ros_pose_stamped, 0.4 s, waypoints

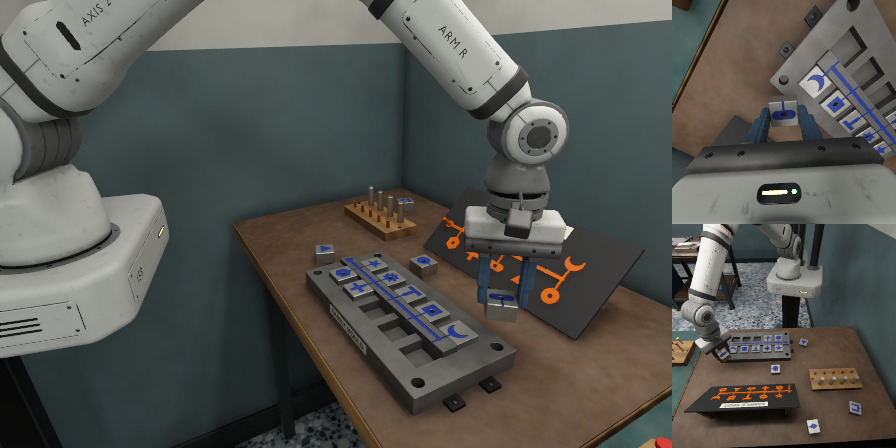R 659 -175 91, 1 0 -100, -88 48 -1, 39. Base. Camera 352 -566 400, 18 90 -40, 98 -22 -4
pose: {position: {x: 0.6594, y: -0.1750, z: 0.0906}, orientation: {x: -0.510, y: 0.860, z: -0.002, w: 0.004}}
gripper: {position: 0.0395}
base: {forward: 0.0000, left: 0.0000, turn_left: 0.000}

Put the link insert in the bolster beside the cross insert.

pose: {position: {x: 0.6157, y: -0.1482, z: 0.0919}, orientation: {x: -0.763, y: 0.646, z: -0.004, w: 0.002}}
gripper: {position: 0.0001}
base: {forward: -0.0001, left: 0.0000, turn_left: 0.001}
